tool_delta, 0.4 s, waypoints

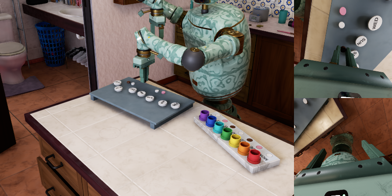R 48 477 1692, 0 100 0, -34 0 94, 110. L -18 609 1433, 0 100 1, -60 0 -80, 18. Base. Camera 701, 0 44 90, 100 1 0

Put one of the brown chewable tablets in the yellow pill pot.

R500500500500500500500 L643543487500500500498 B500500500
